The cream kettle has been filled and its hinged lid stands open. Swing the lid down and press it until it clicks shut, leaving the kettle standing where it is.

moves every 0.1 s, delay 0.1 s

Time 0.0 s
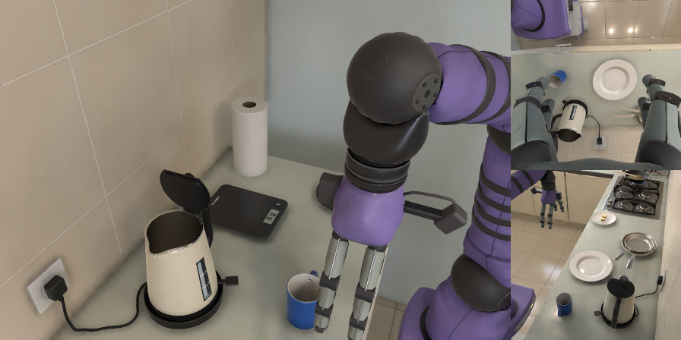C535 R531601335500600500459500409126t518426647i518574647m482574647r482426647e594572377

hold
R497501506500500501500
R491502515500500503500
R484503526499499504500
R478504535498499506500
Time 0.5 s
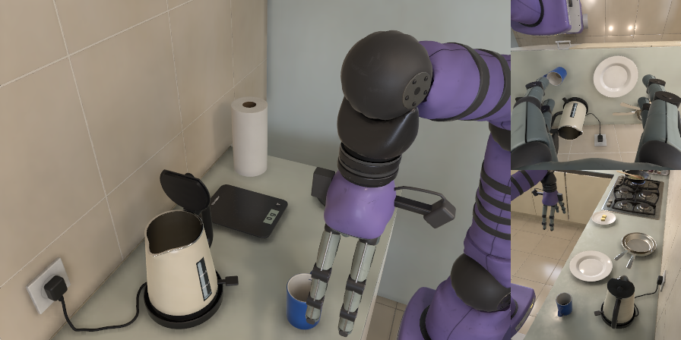C535 R528602339497600500459499409126t518426647i518574647m482574647r482426647e595572378

R475505540498499507500
R475505542499499507500
R475505541499500507500
R474505541499500507500
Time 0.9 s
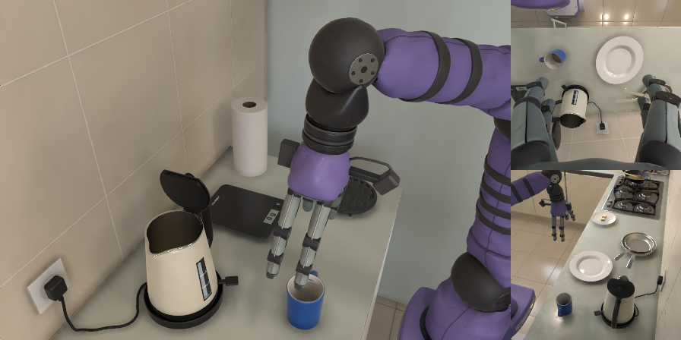C535 R517604357488599497461492408126t518426647i518574647m482574647r482426647e598571382

R475505542499499507500
R474505542499499508500
R474505542499499508500
R475506542499499507500
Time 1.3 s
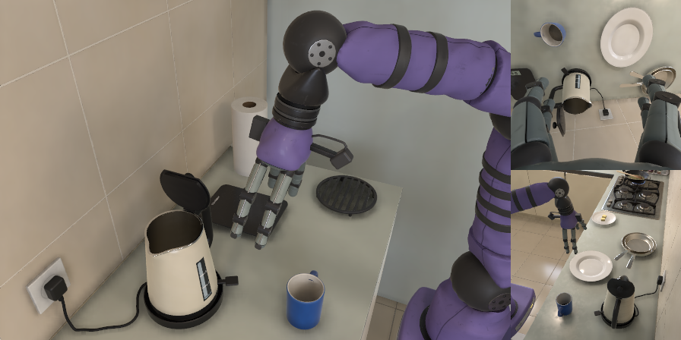C535 R505606375477597494463486408126t518426647i518574647m482574647r482426647e598571385

R474506542499500507500
R474506542498500507500
R475505541498499507500
R475505540499499507500
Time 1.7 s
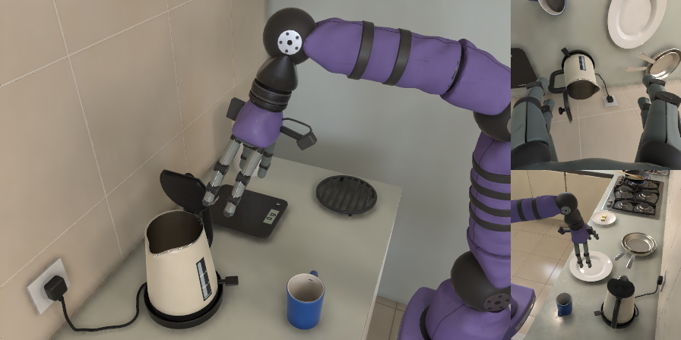C535 R493609394467594491466480408126t518426647i518574647m482574647r482426647e593572387

R479504533500500506500
R485503525500500505500
R491502515
R497500506500500502500
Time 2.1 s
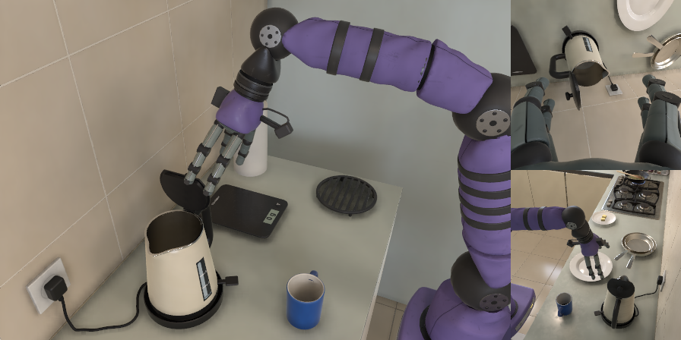C535 R484611407460591490469476408126t518426647i518574647m482574647r482426647e587574390

hold
hold
R498501501
R491504505
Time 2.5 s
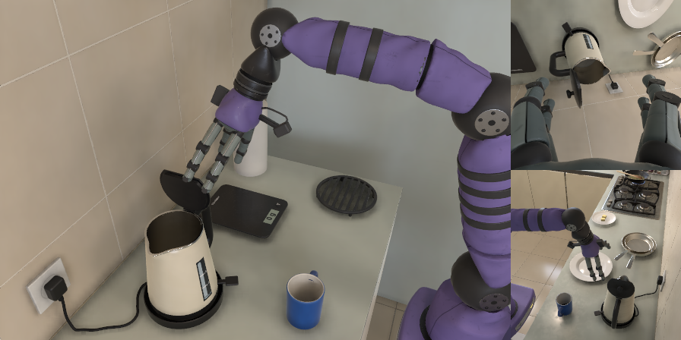C535 R484611408459591490469476408126t518426647i518574647m482574647r482426647e587574391

R482508510
R471514514
R464518514
R463518505
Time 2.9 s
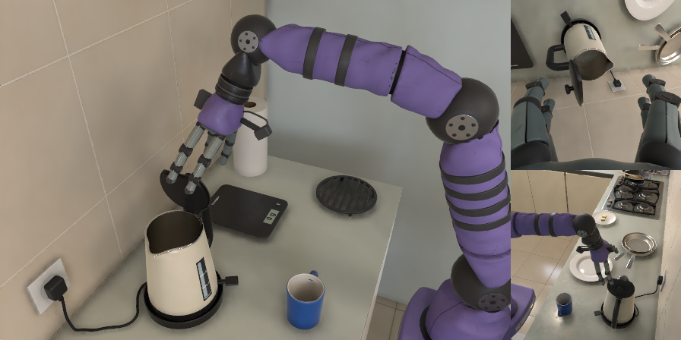C535 R474615412459591490469476408126t518426647i518574647m482574647r482426647e578576392

R467515493
R475510481
R482506473
R484508467e490505485
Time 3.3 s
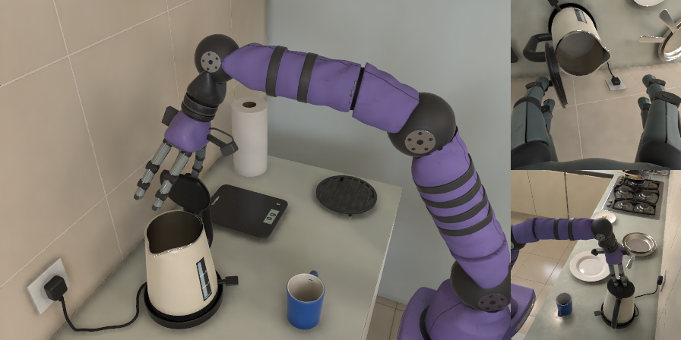C535 R461621408459591490469476408126t518426647i518574647m482574647r482426647e565583393

R483516463
R484524464
R487530471
R491530479
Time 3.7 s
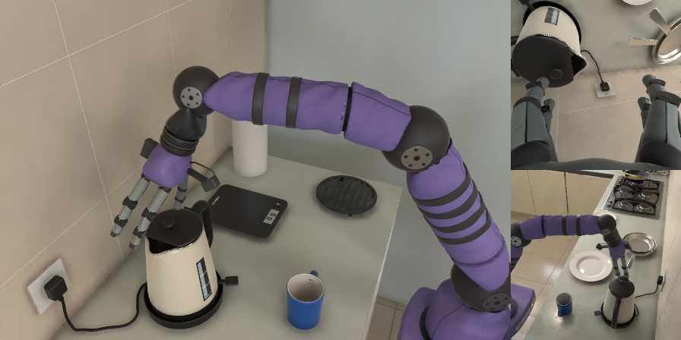C535 R454630392459591490469476408126t518426647i518574647m482574647r482426647e561585387

R495526487
R498519494
R499514497
R498512498
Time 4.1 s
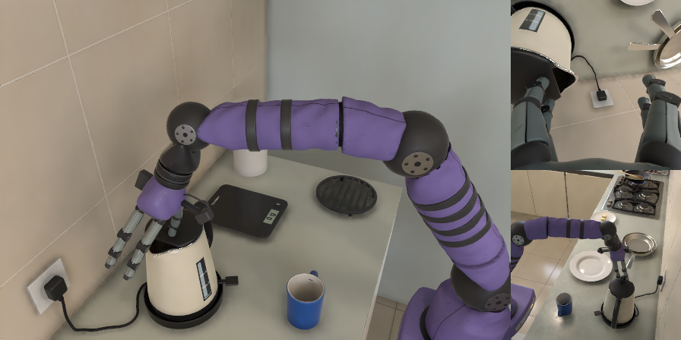C535 R451640387459591490469476408126t518426647i518574647m482574647r482426647e560586384

R498512499
hold
Rt501502501
R498510502497500500500
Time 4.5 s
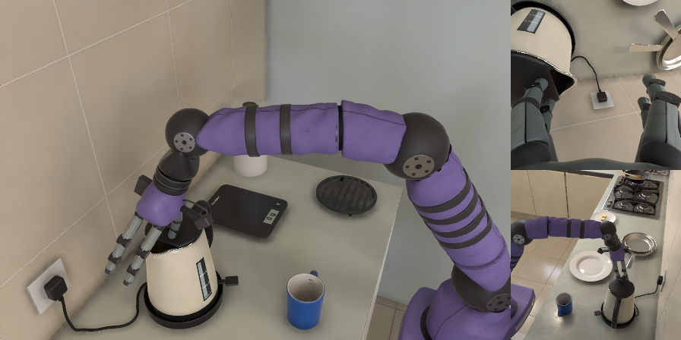C535 R451641387460591493468478408126t517424646i518574647m482574647r482426647e559586383

Rt502503501
R498508502
R500500502t503503501
R503489501
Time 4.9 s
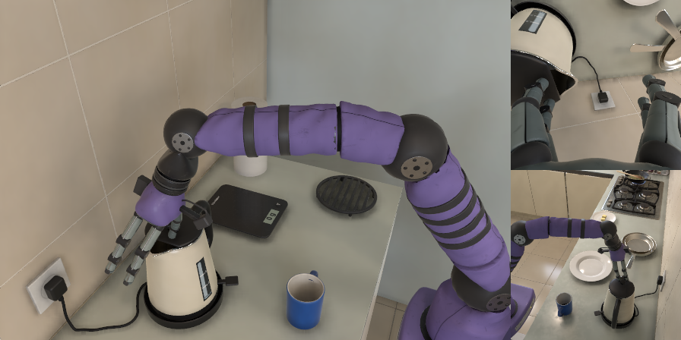C535 R451642387460592493468479408126t517426646i518574647m482574647r482426647e559586383

R509474500t502502501
R515462500t500499500
R521461498t499499500
R527465496t499499500
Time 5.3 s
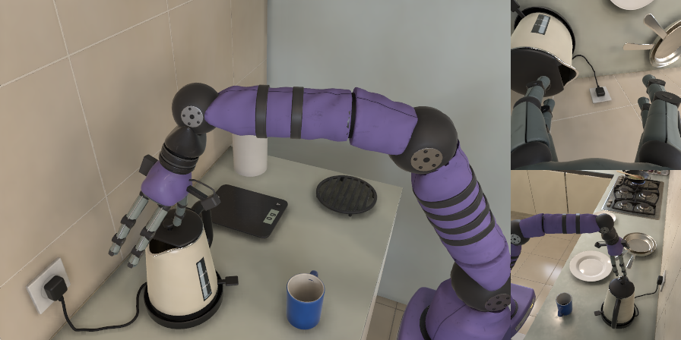C535 R456630387459591490468476408126t520427647i518574647m482574647r482426647e562584384

R531469495
R531475495
R526483495
R519489496
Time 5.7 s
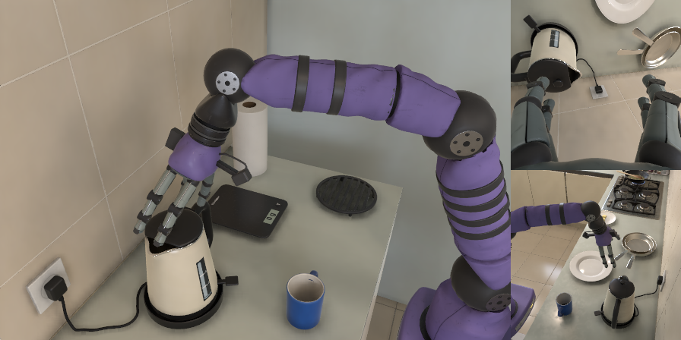C535 R469617385459591490469476408126t519426647i518574647m482574647r482426647e574578385

R510495498
hold
R500500500
hold
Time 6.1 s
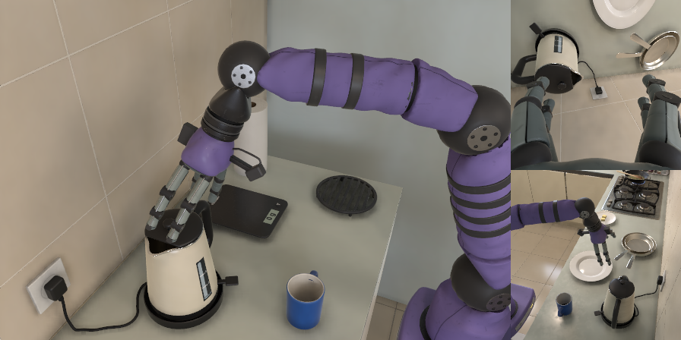C535 R473615384459591490469476408126t519426647i518574647m482574647r482426647e580576385

hold
hold
hold
hold
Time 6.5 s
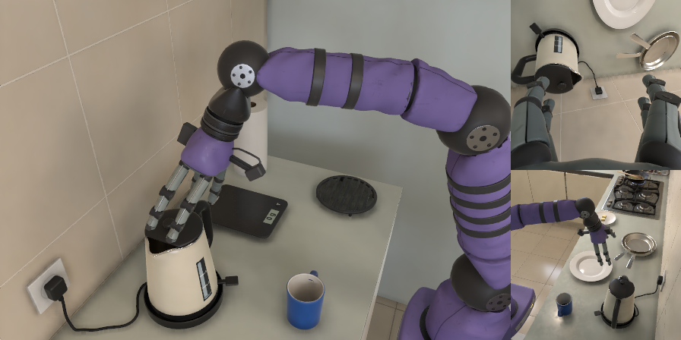C535 R473615384459591490468476408126t519426647i518574647m482574647r482426647e579576385

hold
hold
hold
hold
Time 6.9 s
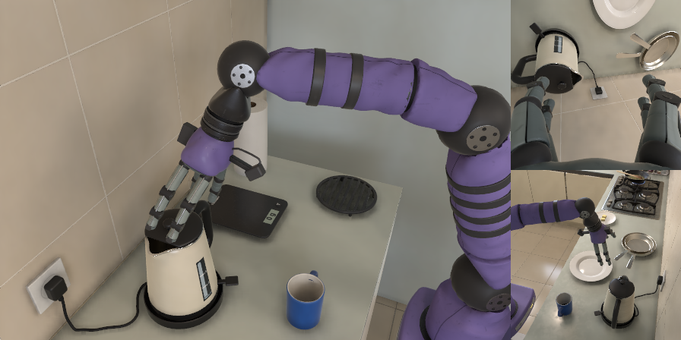C535 R473615384459591490468476408126t519426647i518574647m482574647r482426647e579576385

done
